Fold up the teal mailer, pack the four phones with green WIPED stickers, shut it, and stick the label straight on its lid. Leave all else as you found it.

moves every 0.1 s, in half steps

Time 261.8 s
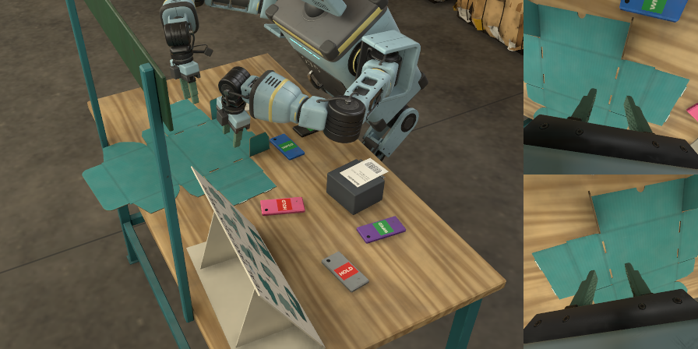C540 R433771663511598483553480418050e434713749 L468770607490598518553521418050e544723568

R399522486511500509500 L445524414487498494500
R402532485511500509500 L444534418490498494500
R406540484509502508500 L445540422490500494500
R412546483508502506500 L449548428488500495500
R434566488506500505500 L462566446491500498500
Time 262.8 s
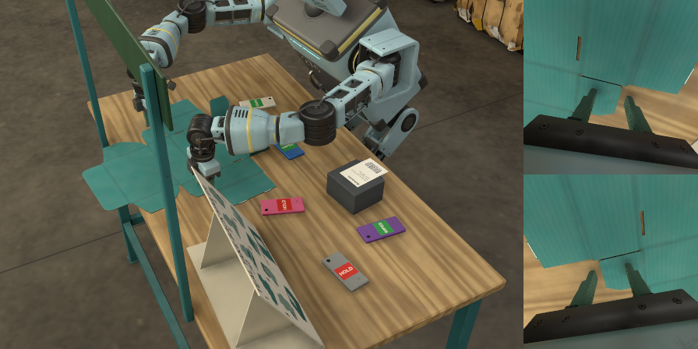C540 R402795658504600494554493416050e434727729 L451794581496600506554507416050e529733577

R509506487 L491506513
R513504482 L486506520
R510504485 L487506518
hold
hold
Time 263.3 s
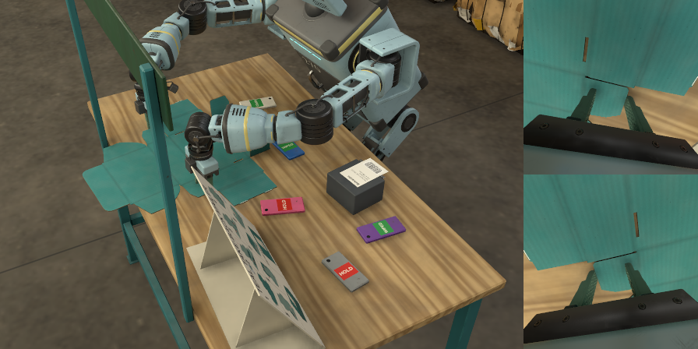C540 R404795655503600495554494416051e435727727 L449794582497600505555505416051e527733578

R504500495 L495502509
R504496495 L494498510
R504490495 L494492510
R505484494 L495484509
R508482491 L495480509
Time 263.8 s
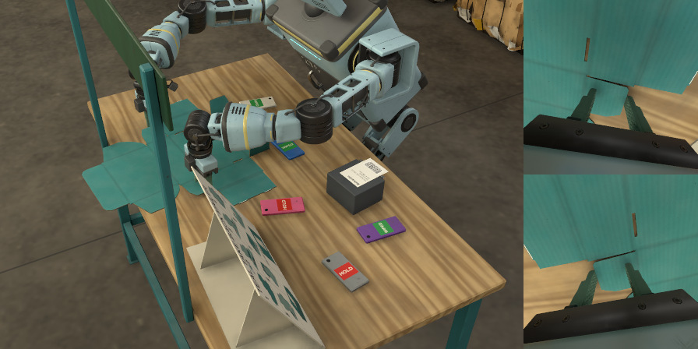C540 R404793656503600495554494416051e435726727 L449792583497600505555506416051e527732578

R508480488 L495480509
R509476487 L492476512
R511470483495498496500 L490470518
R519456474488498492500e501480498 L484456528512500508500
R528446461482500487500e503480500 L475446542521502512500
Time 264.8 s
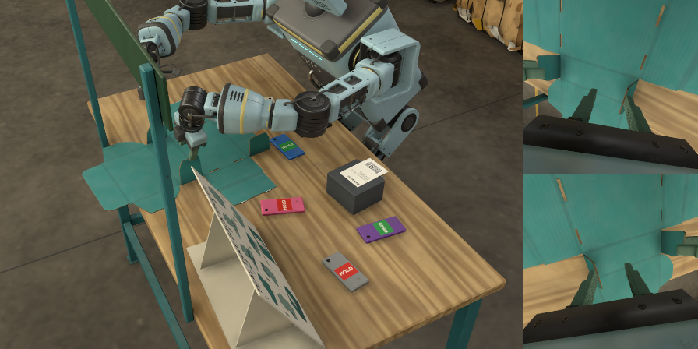C540 R416776637519593469551463422050e436722725 L437775602479593531550537422050e525729581

R533564452486500488500 L470564548516500509500e488544511
R525562458487500491500 L474562540513500509500e488544511
R519554471488500492500 L481554531512500508500e495538509
R511538483 L490536518
R502506494 L496506505
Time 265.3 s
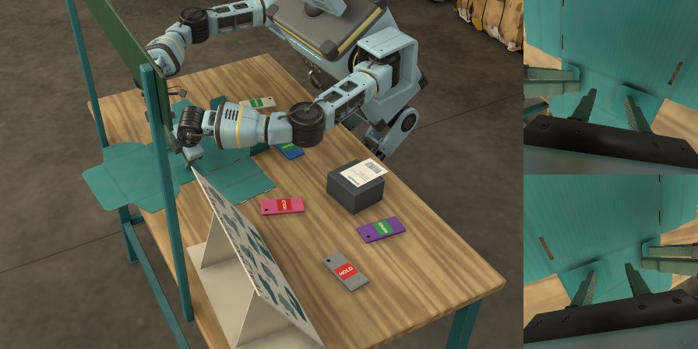C540 R421789629525589461548454426050e436732721 L432788609475589539548546426050e522739583

R492466512505500504500 L508464488494500498500
R484430528512500508500 L518428473488500492500
R479412543515500510500 L531412463484500491500
R480420554515500510500 L541422458484500491500
R479450574515500510500 L557450451485500490500
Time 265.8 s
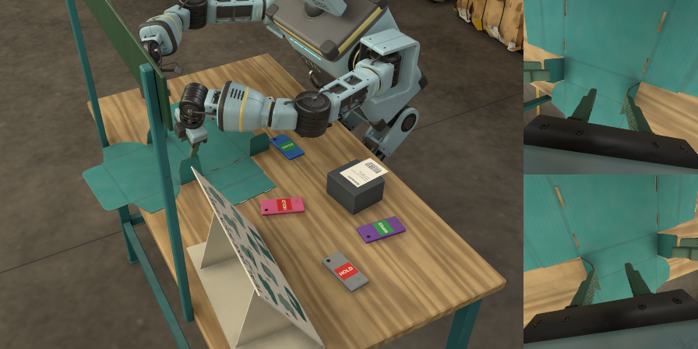C540 R417771639518594471551466421050e436721725 L439770601481594528551534421050e525728580

R480476591513500509500 L574476447488500490500e555472457
R484494599513500506500e490478580 L583496445488500490500
R486502601513500506500e494480581 L586502445488500492500
R487506602512500508500 L589508444488500492500
R490510602512500508500 L588510449489500491500
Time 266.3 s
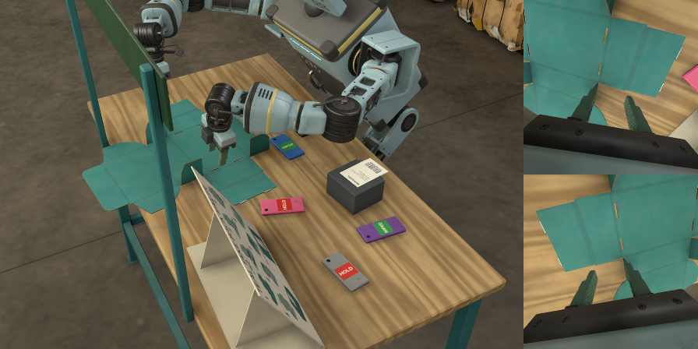C540 R413771666511598482553479418050e433715746 L463770586488598517553521418050e543724568

R497522600513500506500 L589522457489500491500
R502534596513500506500 L589532463488500492500
R507544590512500508500 L587544469488500492500e568508476
R510554582510500506500 L580554476491500492500e560512482
R507570556509500505500 L555570484492500494500e544522488
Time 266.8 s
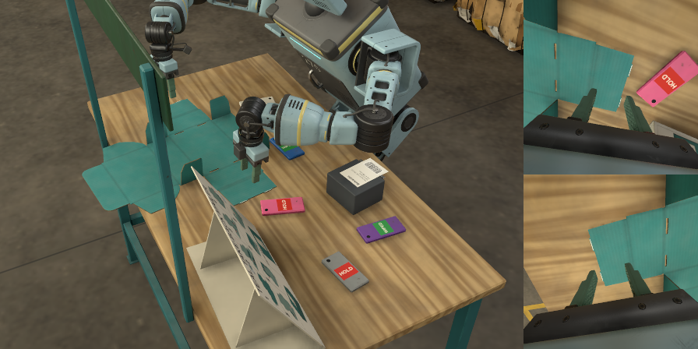C540 R414782690504600492554491417050e434718766 L485781578495600507554509417050e562727561

R504584535 L532584490e521530494
R502570513503500500500 L513570498
R501542498 L502542501
R504526495 L498526506
R505514494 L494514508
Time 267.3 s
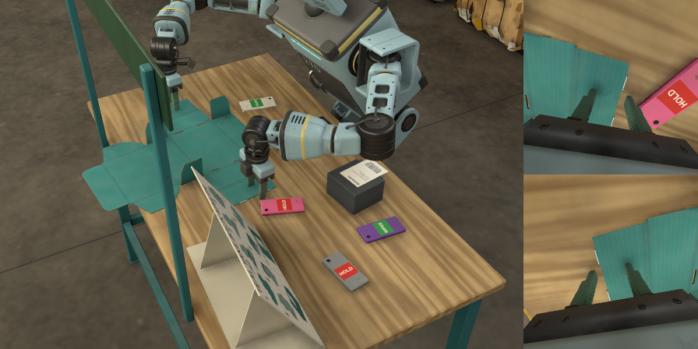C540 R415795693503600494554493416051e434724768 L488794578496600505555507416051e565733560

R510510485 L490510515
R515510476 L484508525
R514510478 L485508524
hold
hold
hold
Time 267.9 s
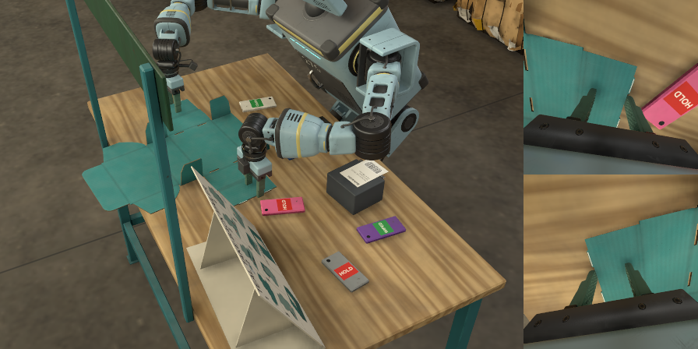C540 R417795690503600495554495416051e434724765 L486794580497600504555505416051e562733561

R505504494 L494502510
R506496492e500492497 L494496510
R506490492 L492490512
R506484492 L494484510
R508480491 L494480510
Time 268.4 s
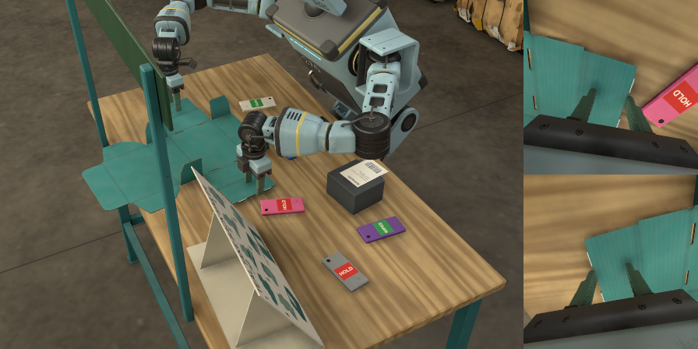C540 R417793690503600495554495416052e434722766 L486792580497600505555505417051e562732561

R508476488 L492478512
R510474485 L491474513
R513470482 L487470518
R518458473490500494500 L482456527510502506500
R525446461482498487500 L476446537519502511500e496480502
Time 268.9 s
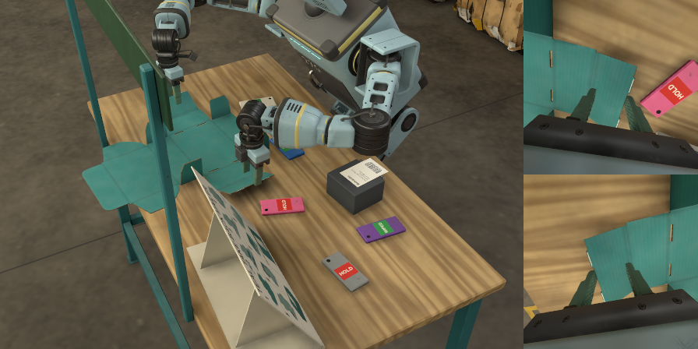C540 R418784688505600492553491416052e434719765 L484783583495600508555509417052e561729561

R534448450475498484500 L467448551524502515500e496486502
R539458441471498481500 L462458560527500518500
R543476437470498480500 L458476564530500520500
R544492435471500481500 L459490567531502519500
R542516438479500485500e494520482 L460514563524502512500
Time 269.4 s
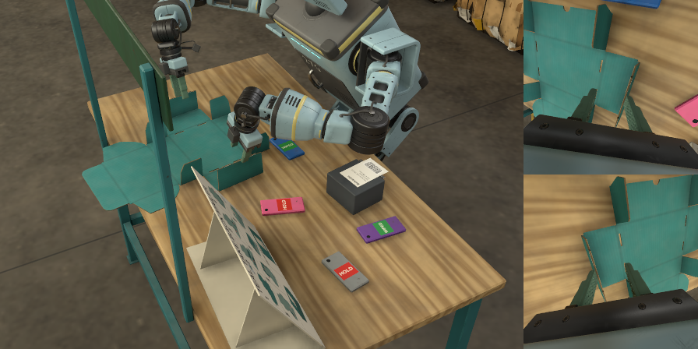C540 R428774673518594470551465421050e434719764 L475773598481594530551535421049e559729561

R536532449488500490496e492516475 L467532551513500506496
R514538480504500501500 L486536520495500496500
R494520508518500513494 L505520491481500489495e481480507
R485514524529500519500 L517514477472500484500
R482512527531500519496 L518514473470500483496
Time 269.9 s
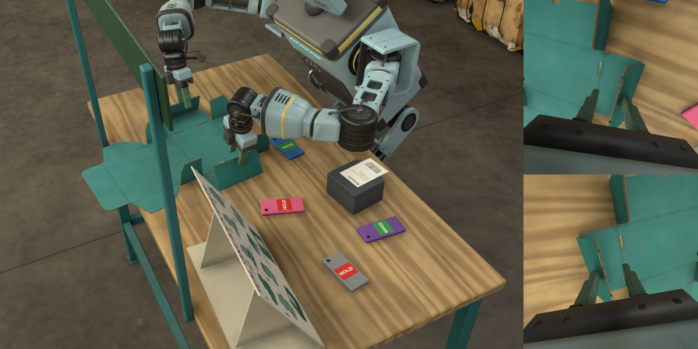C540 R429781672511598483553479418038e433718758 L474780599489598517553521418038e553728564

R482514527531500519500 L516514472470500480500
R482512524530500520497 L516512472470500480497
R482512527530500520500 L516512475469500481500
R484514525529502519479 L516514475470500483479
R489528517522502514500 L510530482478500486500
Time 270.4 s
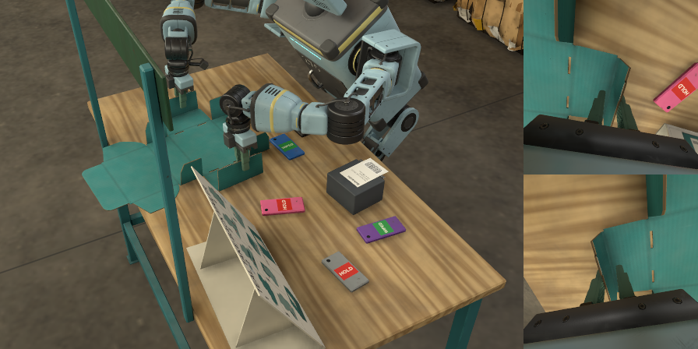C540 R424784679494599510554512416015e433714749 L479784592506599490554488417014e546725567

R494542508515500510500 L504542493485500490500
R497532503e500504482 L501532498
Le496500502
R501500498500500500500
R501500498500500500486 L500498500500500500486
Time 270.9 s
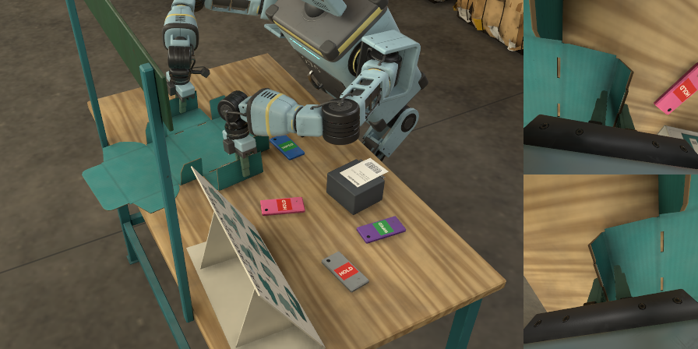C540 R424790679490598514553517417014e433715745 L479789592509599486553483417013e543726568

R500502500
hold
hold
R500496500 L499498502
R504478495504500501500 L496480505497500497500
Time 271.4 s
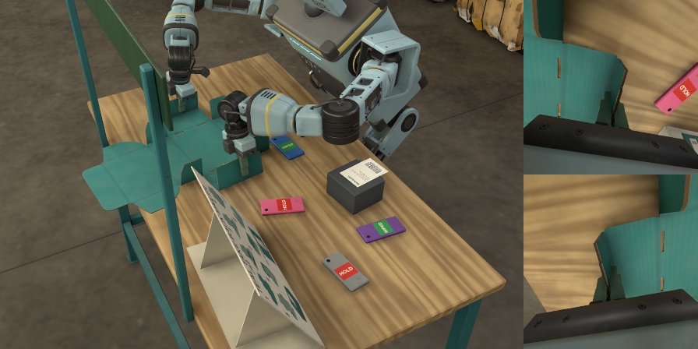C540 R424789679490598515553518417003e433715745 L479788592510598485553482417002e543726568

R508458491506500502500 L494458510493500496500
R513450482506500505500 L490448518493500496500
R517450477507500504500 L486450522494500498500
R519454471507500504500 L481454529494500498500
R522458468506498502500 L478458532493500496500e464468530
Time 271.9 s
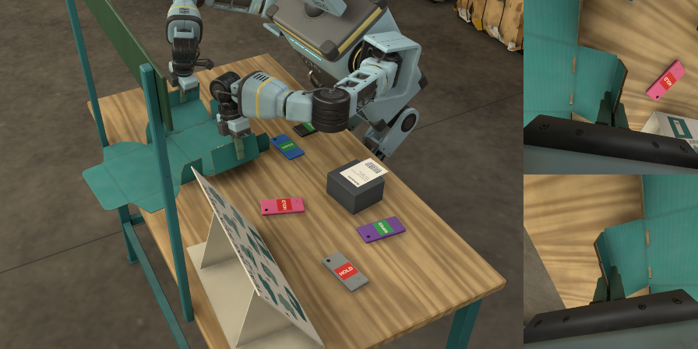C540 R427776674485596522552527419003e436708738 L476776596514596478552474419002e537720572

R524464463506498502500 L476462537493500496500
R524470463507500504511 L476470537493500496511e462472536
R518482476 L485484524e476476525
Le491486511
hold
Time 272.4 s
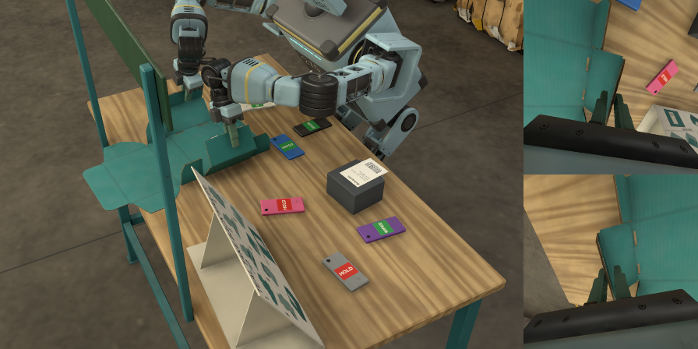C540 R431771668483595526551531420014e438705730 L472771602517595474552469420013e529713579

R500500500498498499511 L501500498502500501511
R494498508490498494500 L505496491510500506500
R489494517481500489526 L511492483519500511526
R485482524475500484500 L515480479525500516500
R482466527473500482521e492498580 L516466475527500518521
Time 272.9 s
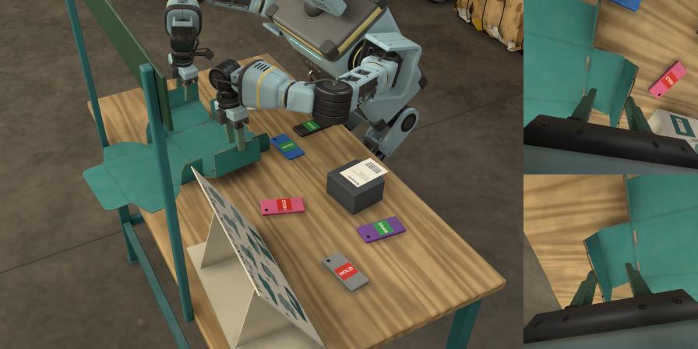C540 R428768672492599512554514417058e436706740 L474767598507599488554486417057e537714573

R482448527476500485500 L518448473524500515500
R486440525482500487500 L515440476519500511500
R493460515489500491500 L510460485512500508500
R496486505
R498500499500500500500
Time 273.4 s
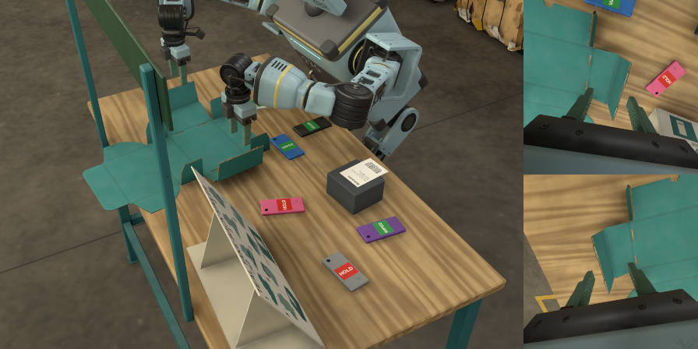C540 R426759676500600500554500416060e436705753 L477758594499600500554501416060e548713567

hold
R503502497500504500507 L500500503498504499507
R514510475500528500500 L509508518498528499500
R526518451500554500507 L516516534500556500508
R533522439500566500500e505490441 L519520540500568500500e501510498
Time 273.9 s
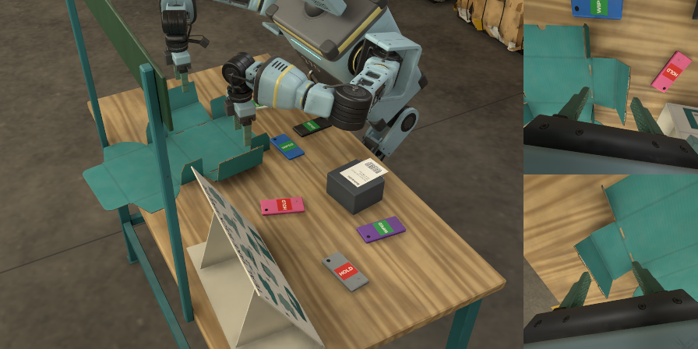C540 R429761669500600500530500405074e436704747 L479760599500600500529500404074e548715567

R535522438500570500506e508488441 L519522540500570500507e499508502
R535522438497570500500e509492440 L519520542500570500500e497510500
R533522439497570500507 L519520542501570498507e496514499
R535524440500568500500 L519520542501570498500e494510500
R533522439499568502506 L518520541500568500507
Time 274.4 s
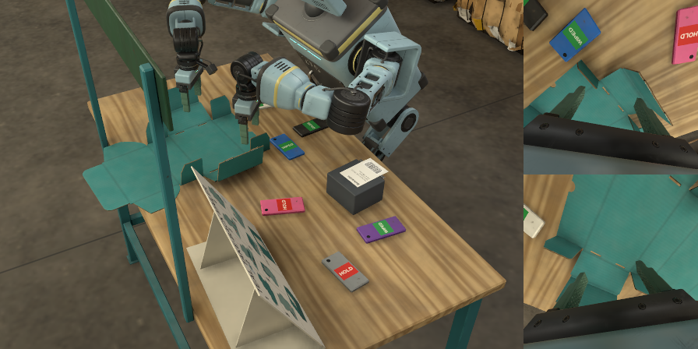C540 R439767653500600501466501406093e439702731 L484766610500600500464500407094e547717567

R532526441497570500500 L519520542500570500500
R531532445497570500507 L519522542500570500506
R523548457498568499500 L519530540500568500500
R515564470498562499500e509518465 L517542535500562500500
R507586485499542502500 L509572526500538500500e492530501
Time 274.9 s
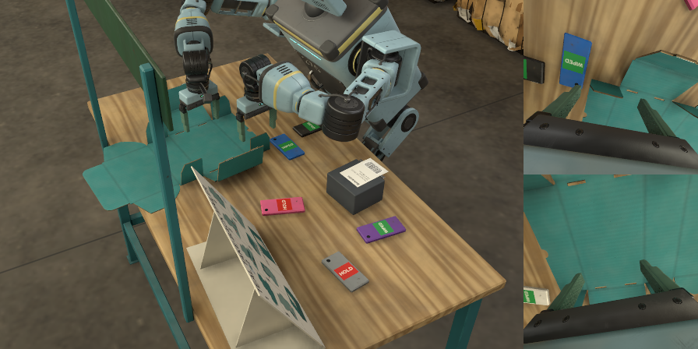C540 R445781641500600500418501443100e443706716 L489775621499600500417500444101e544723568

R502594494499518502500 L504590514500512500500
R498576499 L502564504
R498546499 L502522501
R500526500 L500500500500500500500
R502520501
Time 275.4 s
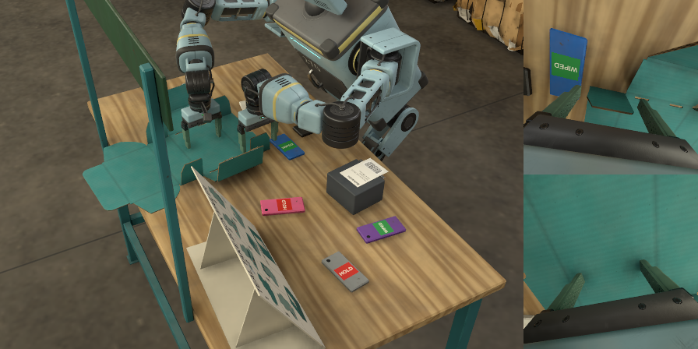C540 R445795641500600500416500446100e442713713 L489786622500600500416500446101e543728568

R500518500
hold
R502518501
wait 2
R502520501 L490500494
R500524500 L482500487
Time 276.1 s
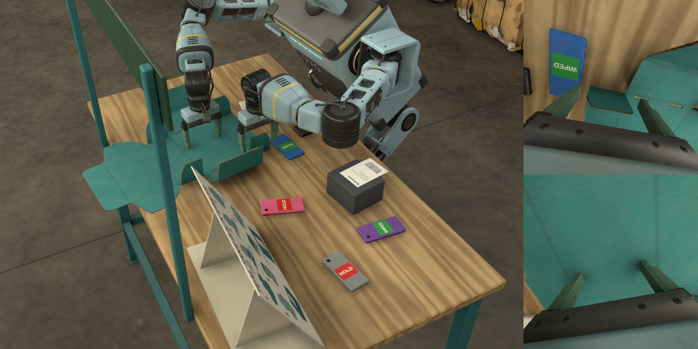C540 R445795641501600500416501446100e442713713 L489786622500600500416500446101e543728568

L483496489
L488490492
L488482492499500502500
L485478490
L480474486497500503500
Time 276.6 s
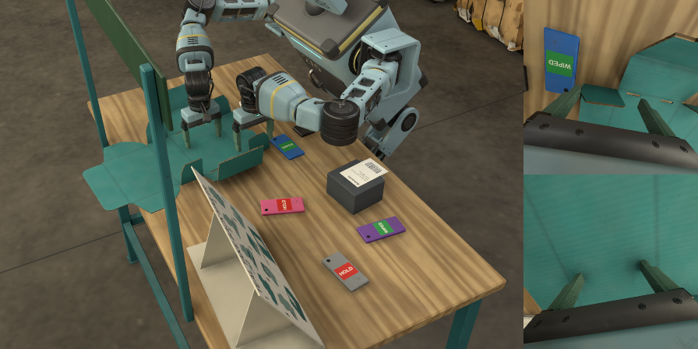C540 R445795641501600500416501446100e442714713 L485782620500600500416499446102e542727568

L473472482
L468474478498500506500
L465478476
L462482473496498505500
L460486474496498505490
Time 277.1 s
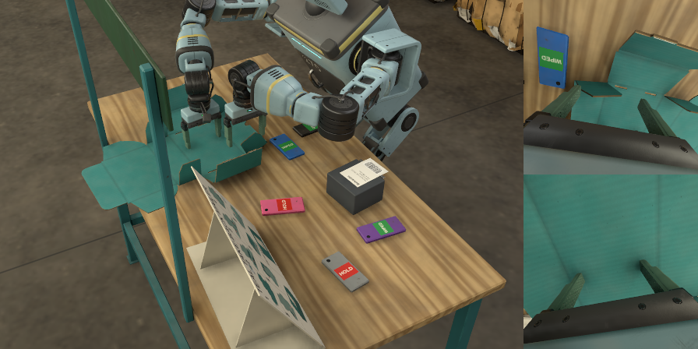C540 R445795641501600500416501446099e442714713 L479775615498600498416497446102e541724569

L458494475496500507500
L458500472496500507487e493490505
L460510474e489496507
L461520475499500502490
L467530477501500496500
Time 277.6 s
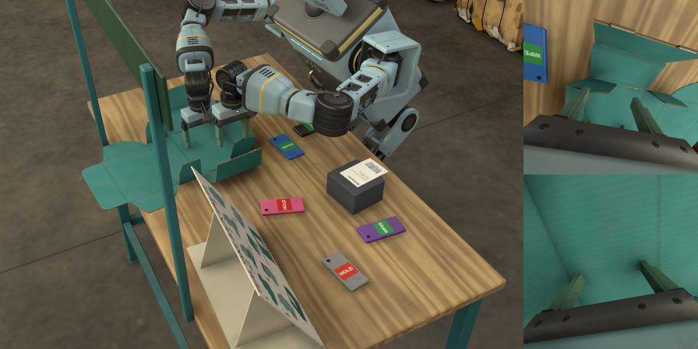C540 R445795641501600500416501446099e442714713 L469773609496600498416495446072e537723572

R500518503 L474534481505500491500
R500482503 L485532490
R502440501 L494528495501500498500
R500406500e510444513
R507402504
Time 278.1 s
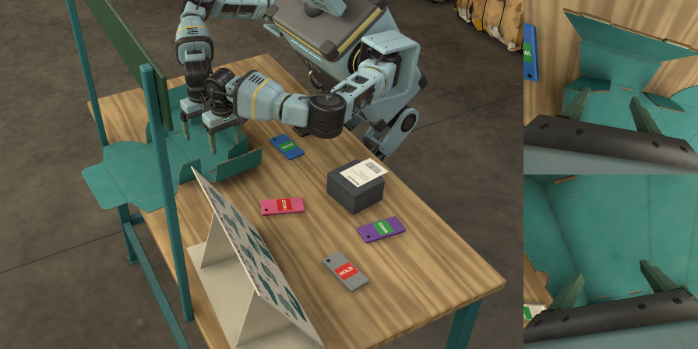C540 R445784641500600500416500446100e443708715 L465776607500600501416501446071e534724573

R525422516
R542456528
R539514525
R524564515
R505592504503500497500
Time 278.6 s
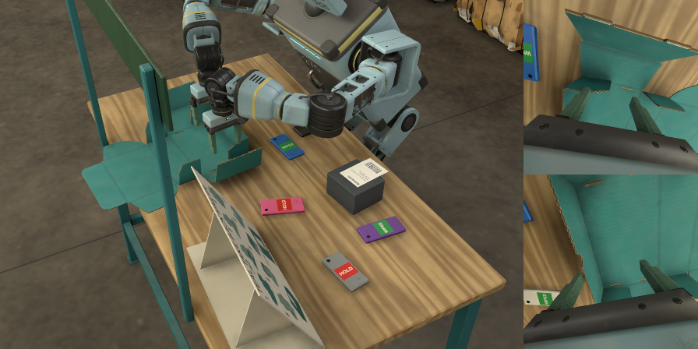C540 R453779646500600500416500446100e442703719 L465775607500600501416501446071e534724573

R492592494e493548478
R491570495e497532482
R495542496
R498530499
R498532499
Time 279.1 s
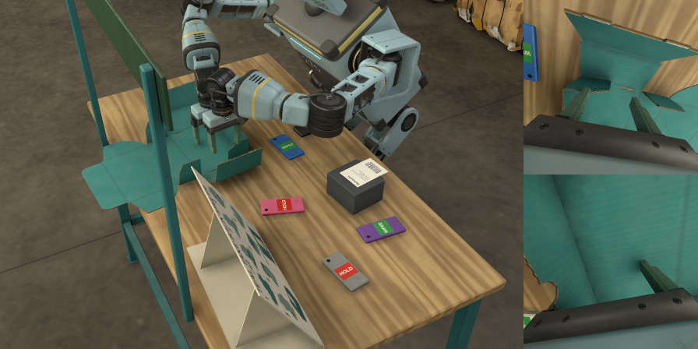C540 R452795645500600500416500446100e441711716 L465775607500600501416501446071e534724573

R498530499
hold
R499528502
hold
L497518497497500500512
L476496485
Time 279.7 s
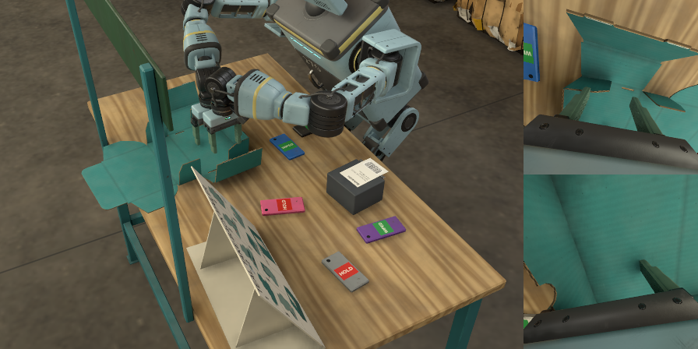C540 R452795645499600499416499446100e441711716 L465775607500600500416500446077e534724574

L454474471500500500515
L427470453
L415490446499500502509
L413514445
L422532450
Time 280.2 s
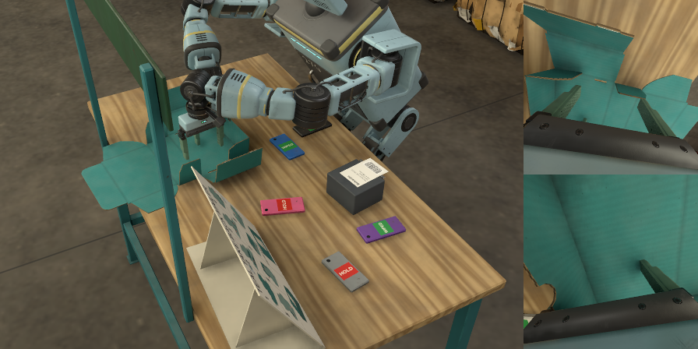C540 R452795645499600499416499446100e441711716 L448772595501600500416501446101e523723583

L448564466e467526535
L478586486e491534511
L502564501
L515524507
L513500506
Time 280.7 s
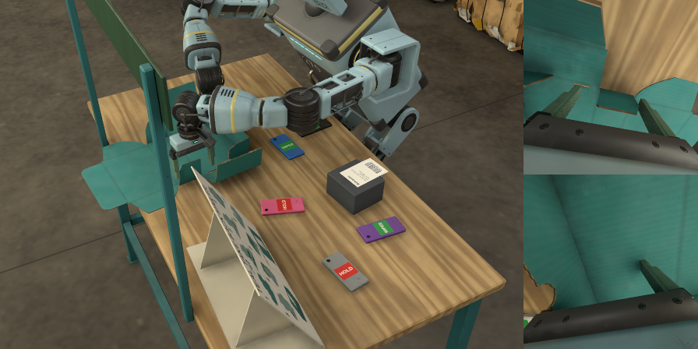C540 R452795645499600499416499446100e441711716 L443785592500600499416499446102e519729586

L509492505501500498500
L509488508503500497500
L515482510504500495500
L520478514
L524476518504500493500
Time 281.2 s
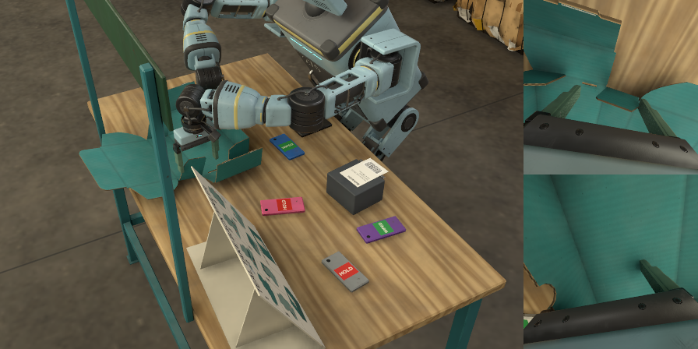C540 R452795645499600499416499446100e441711716 L446780594500600500416500445102e522727583

L529476519
L530480520505500494500
L533484520
L534488521504500493490
L536494523504502493500e517492486
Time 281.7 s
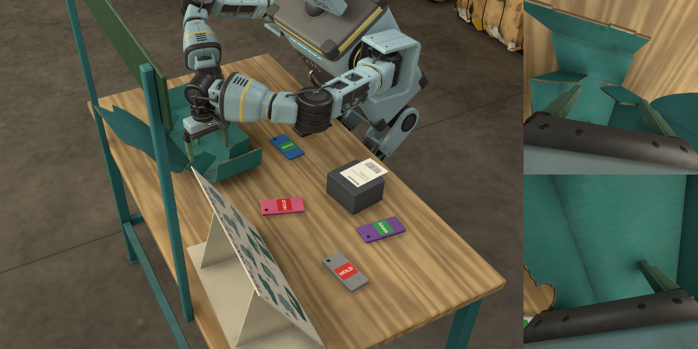C540 R452795645499600499416499446100e441711716 L454774599503600502416504445101e526725580

L536498523504502493480e516490487
L536508523
L533516520503500497490
L529526519499500504500
L522528514495500509500
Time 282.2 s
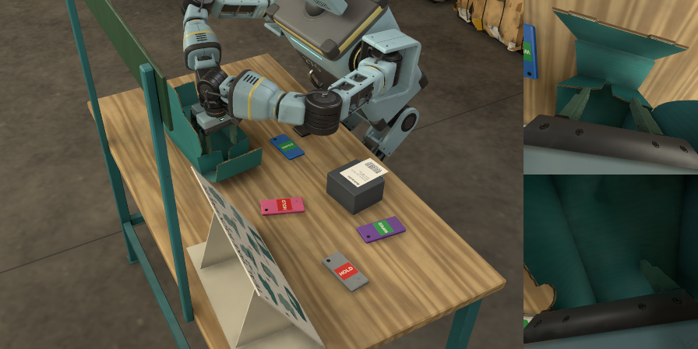C540 R452795645499600499416499446100e441711716 L463775605502600502416503446072e532724575

L513524509496500505500
L506526508500500497496
L504532508
L500534506
hold
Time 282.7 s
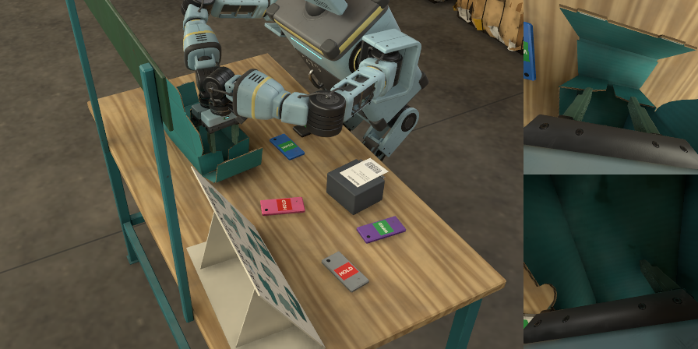C540 R452795645499600499416499446100e441711716 L464775606499600500416499445065e533724574

L502534504
hold
hold
R497508500504500495503
R496484499
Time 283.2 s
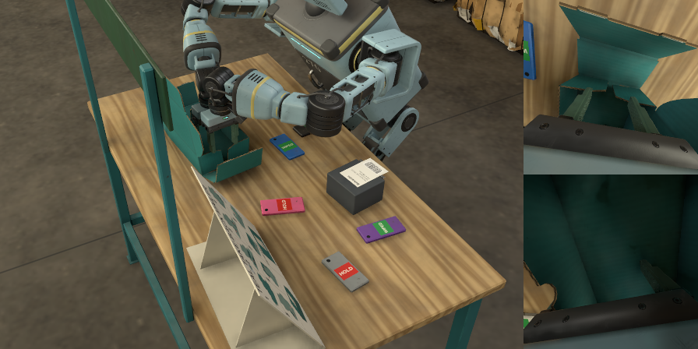C540 R452795645500600500416500446103e441711716 L464775607500600500416500446064e533724574

R496438499
R499394502
R498380512500498500500e511438530
R492388522497490503500e509440542
R475418542490470512500e498452574
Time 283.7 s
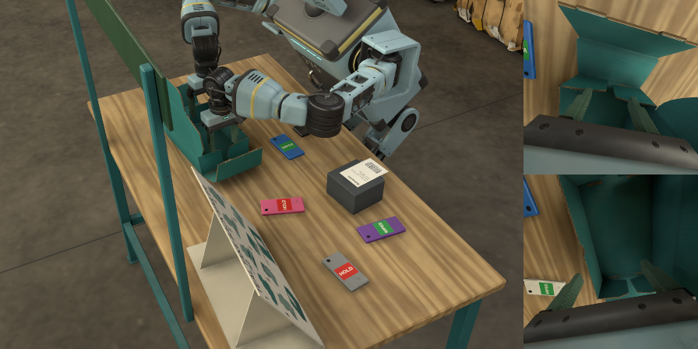C540 R450768649498600498420497441103e443699723 L464775607499600500416499446064e533725574

R460446563481448523500
R453468573474438528500
R453474573469436524503e473538653
R453478573466436518500
R455482572466438516500
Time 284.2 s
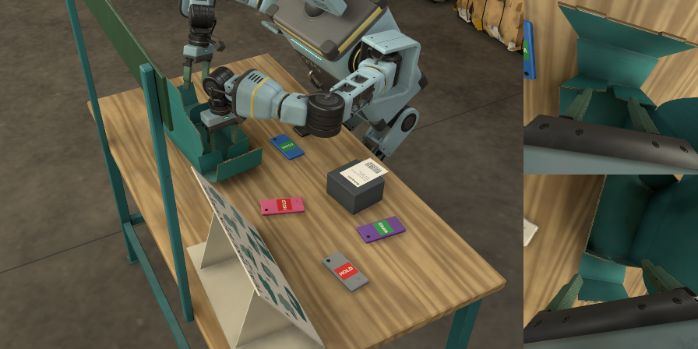C540 R439759669487592464468462413106e438702760 L464775607499600500416499446064e533725574

R459486567465440510500e512584647
R461492561466444506500e523586624
R461496559467448501500e530580601
R463498555470450498500e527576576
R466502552470450495504e524568555 Le501514498
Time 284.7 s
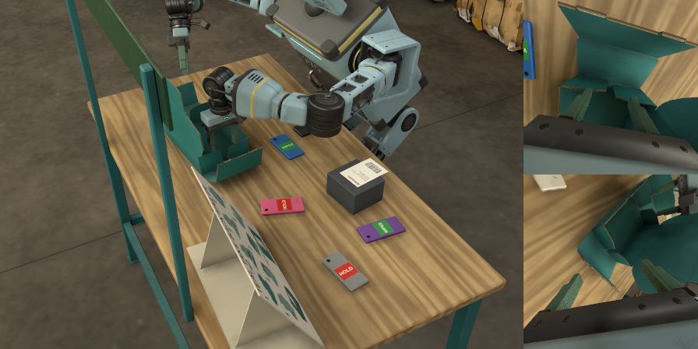C540 R429756686510576436511435425106e444723792 L464775607499600500416499446064e533724574

R474520543470448493500e518560534
R480536533470448493500e507550511
R491560516474454491500
R508586491479464490500
R523594467484476491500
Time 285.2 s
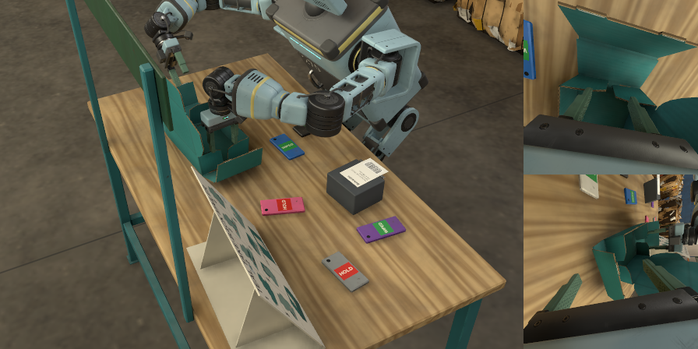C540 R427771690543556430529417452110e445737794 L464775607499600500416499446064e533724574

R534576448484490491500
R539548439488498492500
R539524439494500495500
R531500448e487502476
R518478466502500501500e490488487
